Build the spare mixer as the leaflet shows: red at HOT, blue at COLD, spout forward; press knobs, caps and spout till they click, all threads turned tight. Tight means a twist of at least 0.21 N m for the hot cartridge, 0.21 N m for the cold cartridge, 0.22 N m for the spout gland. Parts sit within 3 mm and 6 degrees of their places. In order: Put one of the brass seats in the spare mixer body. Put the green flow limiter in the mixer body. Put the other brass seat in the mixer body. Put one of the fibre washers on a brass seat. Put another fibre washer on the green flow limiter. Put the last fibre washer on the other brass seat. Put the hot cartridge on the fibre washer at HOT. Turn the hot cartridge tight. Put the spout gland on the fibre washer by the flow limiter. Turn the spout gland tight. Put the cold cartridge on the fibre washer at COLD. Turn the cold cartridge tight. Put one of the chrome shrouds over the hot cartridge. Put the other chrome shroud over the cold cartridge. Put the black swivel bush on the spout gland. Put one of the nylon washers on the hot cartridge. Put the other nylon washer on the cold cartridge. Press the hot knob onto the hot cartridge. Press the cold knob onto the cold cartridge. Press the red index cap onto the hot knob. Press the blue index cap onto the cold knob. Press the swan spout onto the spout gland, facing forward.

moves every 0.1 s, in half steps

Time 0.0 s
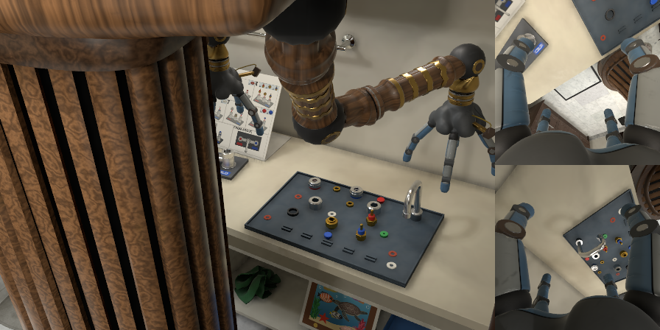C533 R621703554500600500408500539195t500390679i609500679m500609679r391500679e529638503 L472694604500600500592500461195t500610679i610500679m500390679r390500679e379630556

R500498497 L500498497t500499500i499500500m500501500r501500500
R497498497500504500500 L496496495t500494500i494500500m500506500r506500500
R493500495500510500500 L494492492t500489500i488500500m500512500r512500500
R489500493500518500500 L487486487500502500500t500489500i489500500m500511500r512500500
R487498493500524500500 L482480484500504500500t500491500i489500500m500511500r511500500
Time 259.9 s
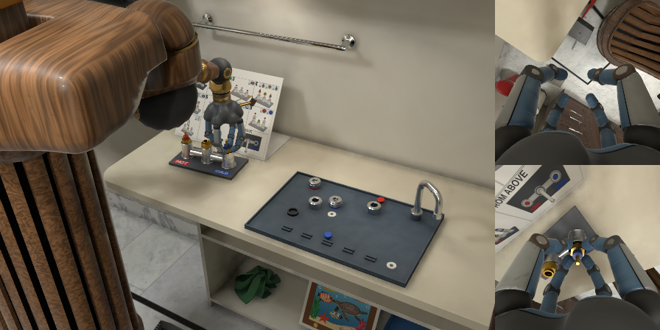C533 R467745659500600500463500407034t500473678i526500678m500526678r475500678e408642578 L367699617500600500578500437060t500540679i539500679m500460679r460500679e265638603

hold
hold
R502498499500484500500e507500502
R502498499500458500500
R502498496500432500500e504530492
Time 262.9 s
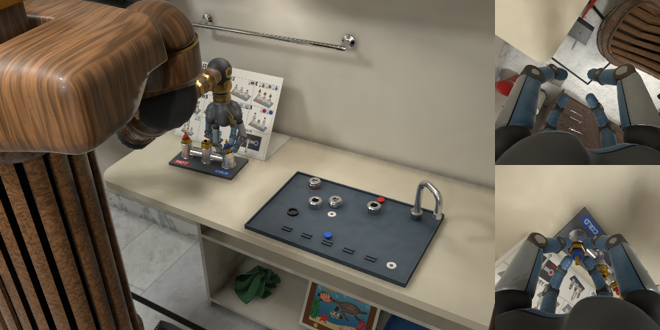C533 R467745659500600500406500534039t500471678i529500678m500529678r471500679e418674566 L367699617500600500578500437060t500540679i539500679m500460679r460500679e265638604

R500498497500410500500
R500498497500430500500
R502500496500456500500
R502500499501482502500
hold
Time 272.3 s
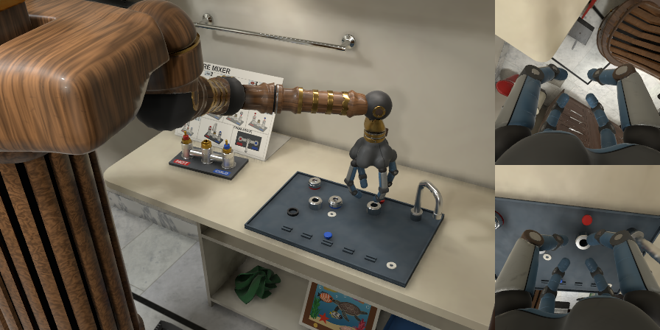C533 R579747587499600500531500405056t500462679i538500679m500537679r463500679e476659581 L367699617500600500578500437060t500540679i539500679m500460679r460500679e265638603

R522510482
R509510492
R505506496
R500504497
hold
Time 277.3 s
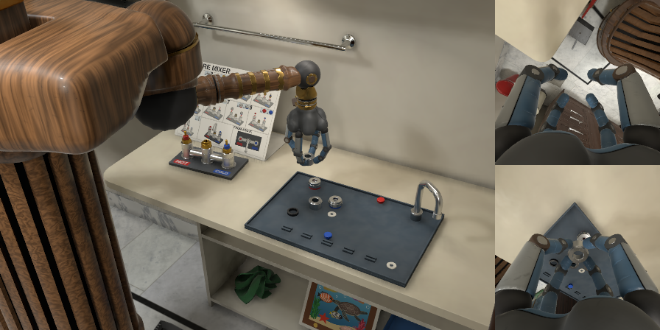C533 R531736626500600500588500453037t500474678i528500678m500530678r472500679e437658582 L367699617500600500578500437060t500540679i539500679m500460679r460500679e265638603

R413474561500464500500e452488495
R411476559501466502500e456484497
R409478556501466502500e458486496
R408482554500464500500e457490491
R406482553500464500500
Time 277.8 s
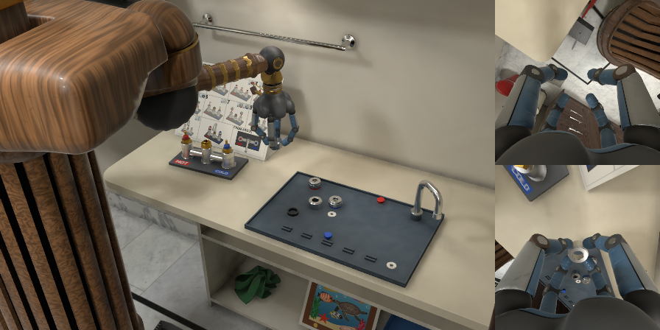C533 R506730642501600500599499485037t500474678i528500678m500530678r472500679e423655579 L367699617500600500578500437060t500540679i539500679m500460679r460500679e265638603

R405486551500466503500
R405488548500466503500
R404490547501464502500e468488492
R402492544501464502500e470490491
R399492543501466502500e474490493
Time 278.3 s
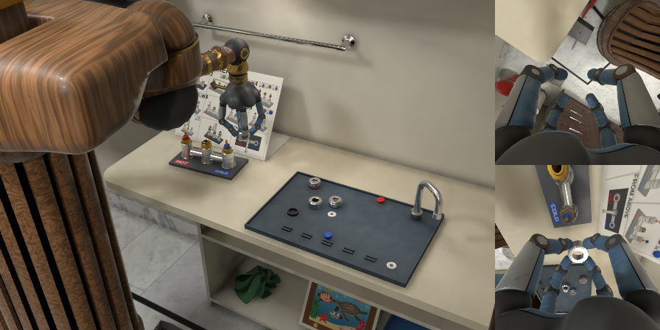C533 R479728656500600500598500519037t500474678i528500678m500530678r472500679e413653576 L367699617500600500578500437060t500540679i539500679m500460679r460500679e265638603

R400496542501466502500e479492494
R400498542501466502500e483490495
R400498542501466502500e487488497
R398498542501464502500e492488499
R401500539501464502500e497488503
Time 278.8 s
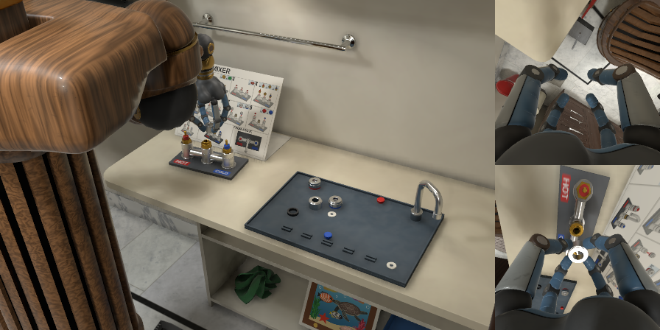C533 R451728669500600499587500550037t500474678i528500678m500530678r472500679e407651574 L367699617500600500578500437060t500540679i539500679m500460679r460500679e265638604

R409500537503468500500e502486509
R420500531503472500500e507486512
R438500525501478502500e514488511
R457502517501484502500e516490513
R476506509501490502500
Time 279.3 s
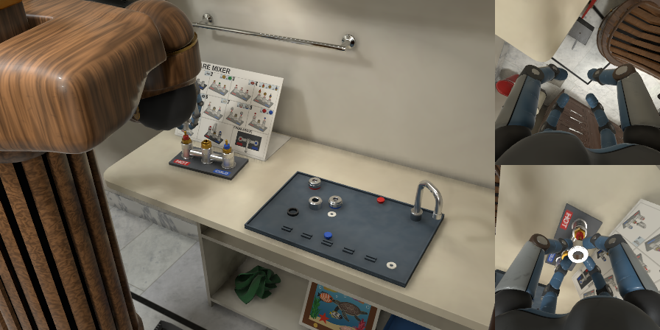C533 R431729677501600499572500569037t500474678i528500678m500530678r472500679e407648576 L367699617500600500578500437060t500540679i539500679m500460679r460500679e265638604

R488508502501494502500
R497506497
R502502496501498502500
Ri486501494r515502493
hold
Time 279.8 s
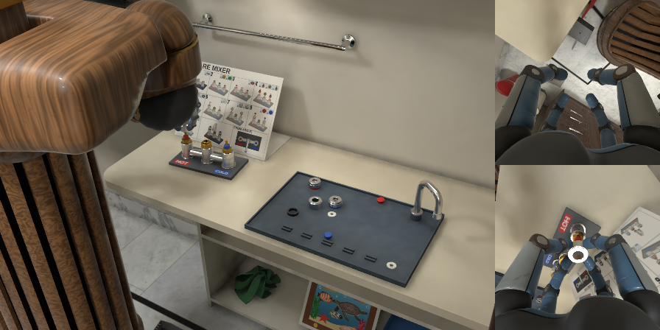C533 R430730678500600500570500572037t500474678i528500678m500530678r472500679e408648576 L367699617500600500578500437060t500540679i539500679m500460679r460500679e265638604

hold
R500506497
R499516496
R502524496
R502528496
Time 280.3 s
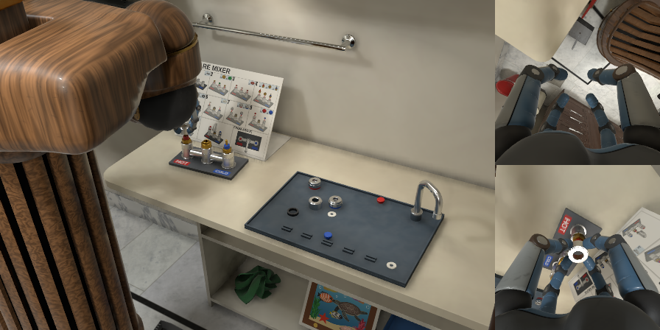C533 R429734678500600500570500572037t500474678i528500679m500530678r472501679e409650576 L367699617500600500578500437060t500540679i539500679m500460679r460500679e265638604

R502530496
R502528496
R502524496
R500520497
R500514497
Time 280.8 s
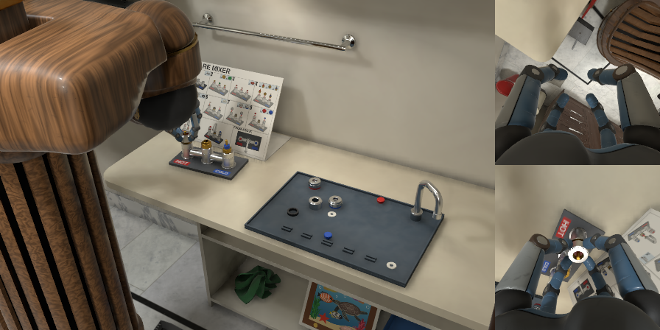C533 R429742678500600500570500572037t500474678i528500679m500530679r472501679e412653576 L367699617500600500578500437060t500540679i539500679m500460679r460500679e265638604

R500508497
R502502496
R502500496
hold
hold
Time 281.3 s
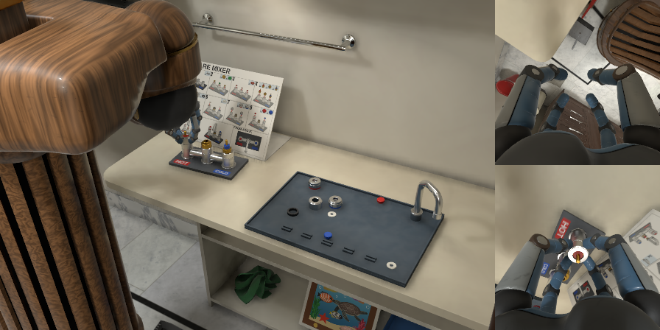C533 R429743678500600500570500572037t500474678i528500679m500530678r472501679e413653576 L367699617500600500578500437060t500540679i539500679m500460679r460500679e265638604

Rt500507497i490500495m500488495r512501495
Rt500502499i496500498m500496498r504500498
Rt500499500i501500500m500501500r499500500
Rt500499500i501500500m500501500r499500500
Rt500498500i502500500m500502500r498500500
Rt500498500i502500500m500502500r498500500
Rt500493500i506500500m500506500r494500500
Rt500492500i507500500m500507500r493500500
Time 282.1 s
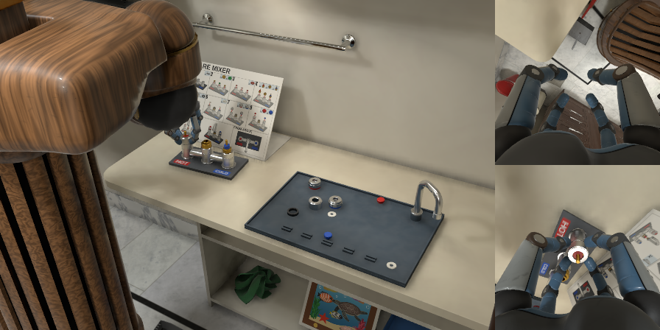C533 R430744678500600500570500572049t500467679i533500679m500535679r467500679e413653576 L367699617500600500578500437060t500540679i539500679m500460679r460500679e265638604

Rm500504500
Rt500497500m500501500
hold
hold
R502480496
R502458496
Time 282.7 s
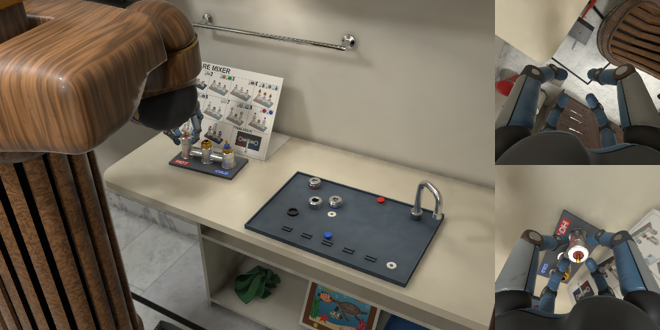C533 R430742678500600500570500572056t500463679i537500679m500538679r463500679e412653576 L367699617500600500578500437060t500540679i539500679m500460679r460500679e265638604

R504436492500502500500e480472501
R516426485
R545444463
R576472441499502498500
R590492430e484526480
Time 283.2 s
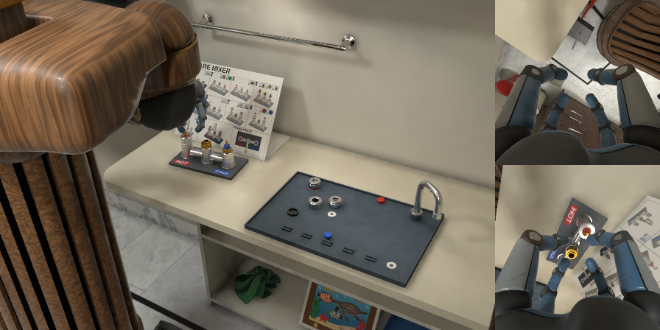C533 R438728671500600501571500571056t500463679i538500679m500538679r463500679e403652572 L367699617500600500578500437060t500540679i539500679m500460679r460500679e265638604

R591500428e492524484
R591506428497502500500e501526486
R591508428e510530490
R590510430499502498500e512530493
R590512430499502498500e516528495
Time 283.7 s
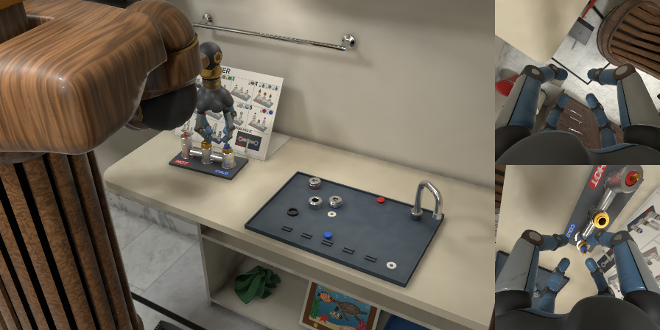C533 R463730653500600501571500570056t500463679i538500679m500538679r463500679e402659567 L367699617500600500578500437060t500540679i539500679m500460679r460500679e265638604

R590512430e523528497
R590512430497502500500e527528499
R590514430e528526500
R590514430499502498500e531526500
R590514430e535526502
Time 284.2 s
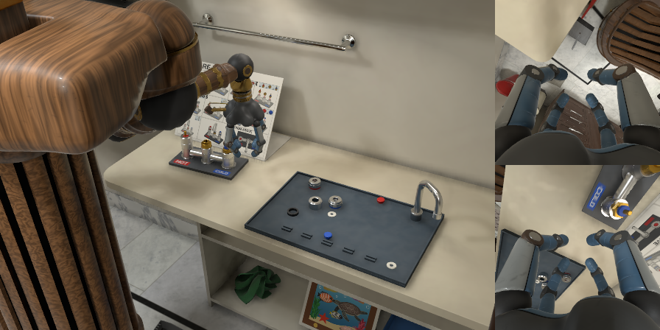C533 R487734634500600500573500569056t500463679i538500679m500538679r463500679e408667566 L367699617500600500578500437060t500540679i539500679m500460679r460500679e265638603

R587514429500502500500e539526504
R588514431e543524506
R587516432499502498500e546522506
R588516431499504498500
R588516431
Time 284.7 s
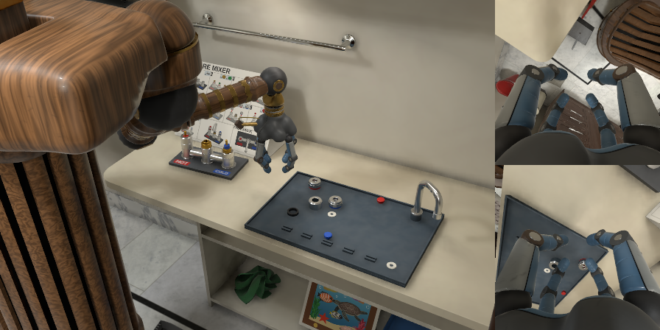C533 R511738616500600500574500567056t500463679i538500679m500538679r463500679e419674567 L367699617500600500578500437060t500540679i539500679m500460679r460500679e265638603

R588518431
R587520432500502500500e558518507
R579520436
R568522445
R550526460
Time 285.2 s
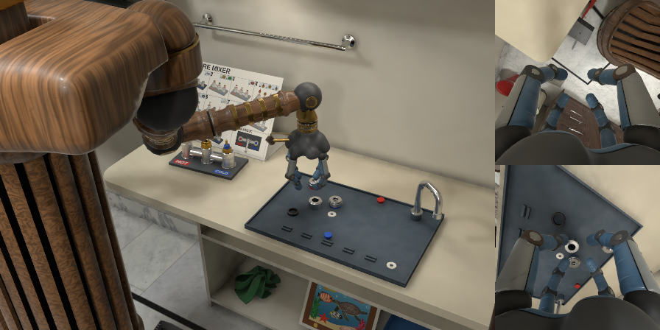C533 R533744599500600500575500566056t500463679i538500679m500538679r463500679e434680568 L367699617500600500578500437060t500540679i539500679m500460679r460500679e265638603

R531528475
R513522487
R503516495500502500500
hold
R502504499
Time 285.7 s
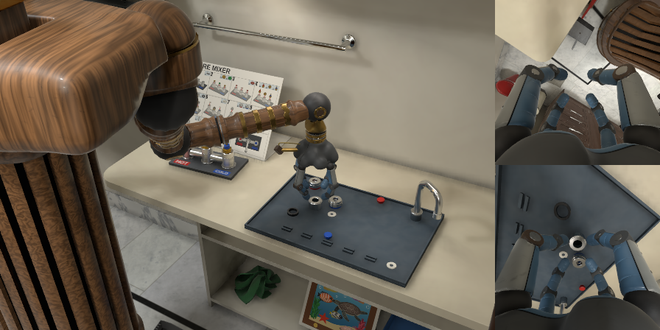C533 R537749595500600500575500566056t500463679i538500679m500538679r462500679e438682566 L367699617500600500578500437060t500540679i539500679m500460679r460500679e265638603

hold
R500500497
hold
hold
R500510497
R500520497
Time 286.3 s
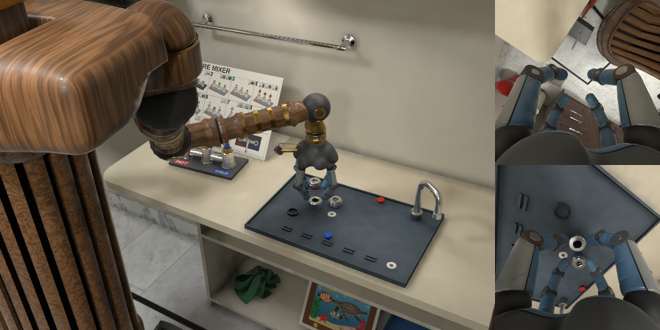C533 R537750595500600500575500566056t500463679i538500679m500538679r462500679e438683566 L367699617500600500578500437060t500540679i539500679m500460679r460500679e265638603

R500528497e500504497
R500530497e502504496
R500528497e503506495
R500524497
R500518497
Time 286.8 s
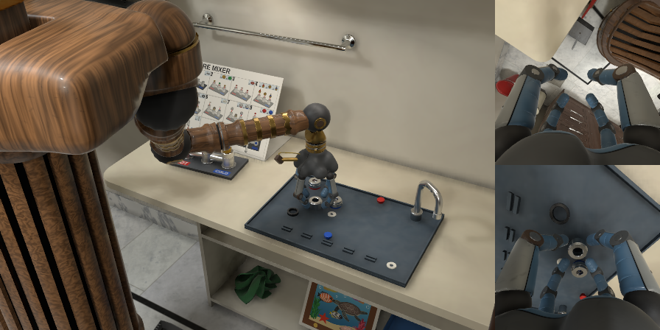C533 R537758595500600500575500566056t500463679i538500679m500538679r462500679e438685564 L367699617500600500578500437060t500540679i539500679m500460679r460500679e265638603

R502512499
R502506499
hold
R500500497
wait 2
Rt500503500i497500500m500498500r503500500
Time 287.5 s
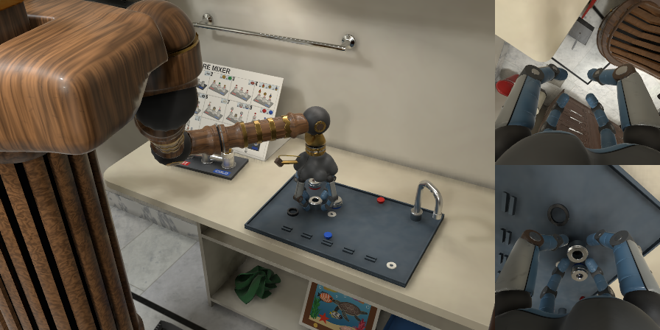C533 R537760595500600500575500566056t500463679i538500679m500538679r462500679e438685564 L367699617500600500578500437060t500540679i539500679m500460679r460500679e265638603

Rt500505500i495500500m500496500r506500500
Rt500505500m500496500
Rt500505500i495500500m500495500r506500500
Rt500505500i495500500m500495500r506500500
Rt500505500i495500500m500495500r506500500
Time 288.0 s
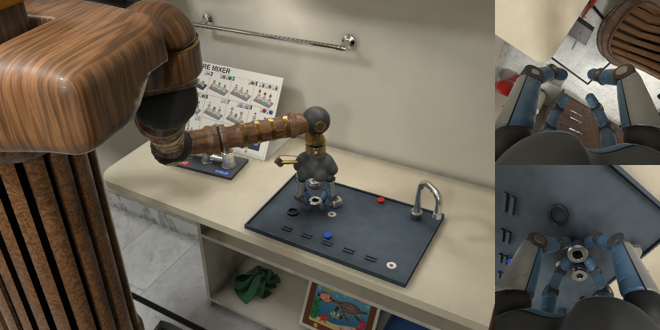C533 R537760595500600500575500566042t500470679i531500679m500532679r470500679e438685564 L367699617500600500578500437060t500540679i539500679m500460679r460500679e265638603

Rt500505500i495500500m500495500r506500499
Rt500499500i499500500m500495500r501500499
Rt500503498i495500498m500496498r506500497
Rt500507496i490500495m500491495r512500494
Rt500512495i485500492m500486493r517500492
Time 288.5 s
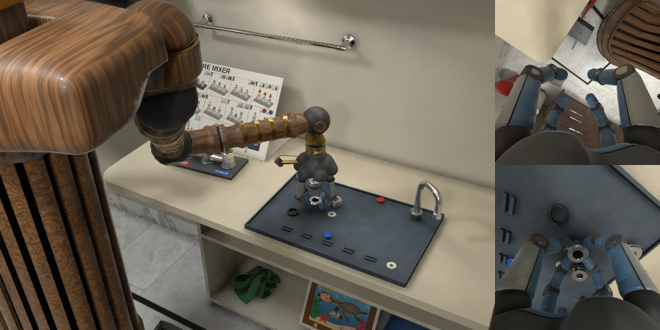C533 R537760595500600500575500566037t500472679i528500679m500529678r472500679e438685564 L367699617500600500578500437060t500540679i539500679m500460679r460500679e265638603

hold
Rt500507497i490500495m500491496r512499495
Ri490500496
hold
hold
R500492497
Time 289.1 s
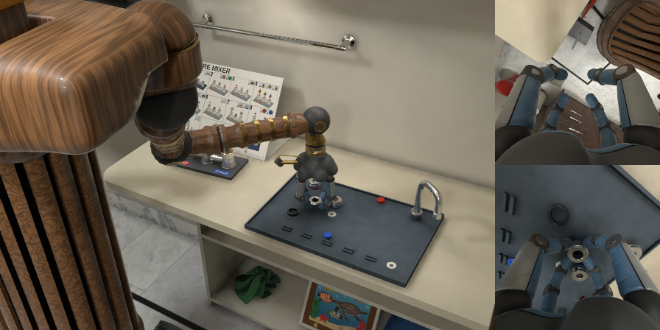C533 R537760595500600500575500566036t500473679i528500679m500529678r473500679e438685564 L367699617500600500578500437060t500540679i539500679m500460679r460500679e265638603

R499486498
R494484505
R488484510
R475480520
R466476531t500508496i487500494m499488495r514499494
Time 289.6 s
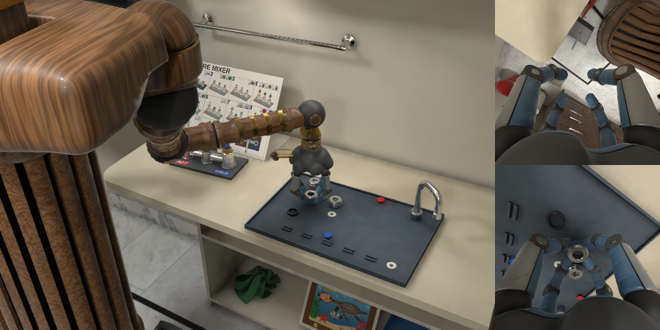C533 R533755599500600500575500566036t500473679i528500679m500529678r473500679e436684564 L367699617500600500578500437060t500540679i539500679m500460679r460500679e265638603

R453474541500498500500t500509495i486500493m499487493r515499493e466478509
R444472548t500510495i485500493m499486493r516499493
R437468556
R433468560m500487494
R430470562e461470509
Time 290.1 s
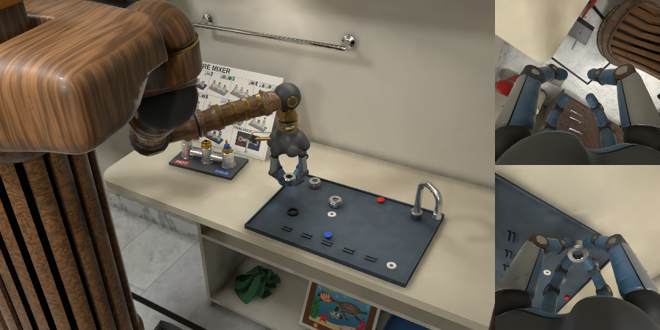C533 R516748614500600500575500566036t500473678i528500678m500528678r473500679e425678566 L367699617500600500578500437060t500540679i539500679m500460679r460500679e265638603

R430468562500498500500e462468510
R430468562e466470509
R430468562e469470510
R430470562e474470509
R430468562e476468509
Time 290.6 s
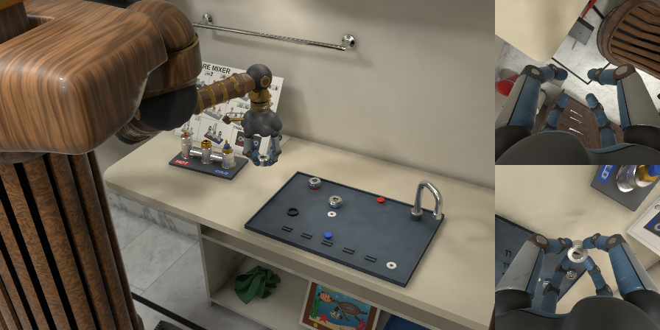C533 R497739632500600500574500567036t500473678i528500678m500528678r473500679e415670568 L367699617500600500578500437060t500540679i539500679m500460679r460500679e265638603

R430470560501498502500e478468510
R428470561e480468511
R430470562e484468513
R431470561e489466514
R436474557e493470513
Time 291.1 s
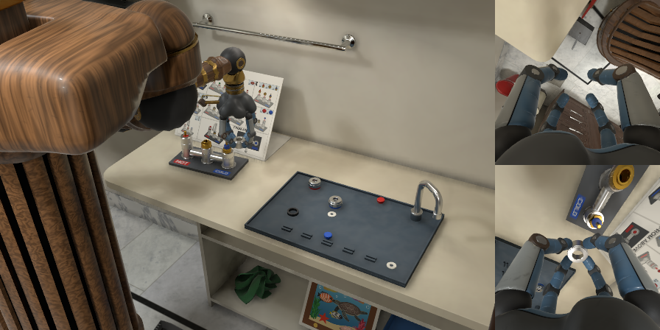C533 R477732650500600500574500568036t500473678i528500678m500528678r473500679e409661570 L367699617500600500578500437060t500540679i539500679m500460679r460500679e265638604

R442476549e496472511
R455484539e500478510
R467490529501498502500e502484509
R483500514
R493504503
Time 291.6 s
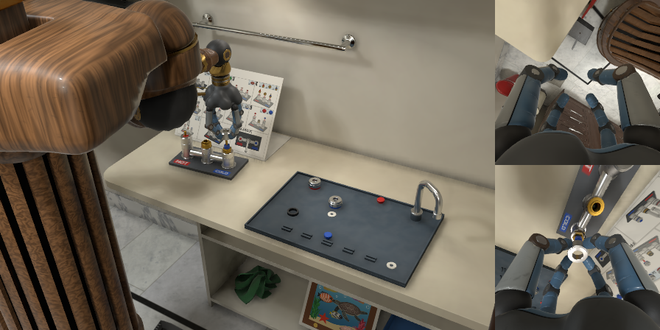C533 R467730658500600500573500568036t500473678i528500678m500528678r473500679e408656572 L367699617500600500578500437060t500540679i539500679m500460679r460500679e265638604

R499504498
R500502497
hold
hold
R500508497
R500518497
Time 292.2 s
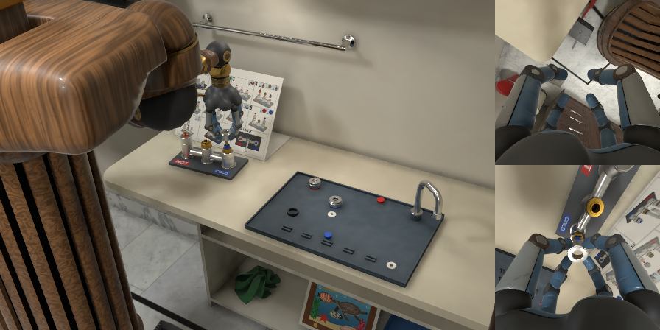C533 R467731659500600500573500568036t500473678i528500678m500528678r473500679e408657572 L367699617500600500578500437060t500540679i539500679m500460679r460500679e265638604

R502524496
R503526497502500499500
R502528499i486499493r516499492
R500528497
R500526497
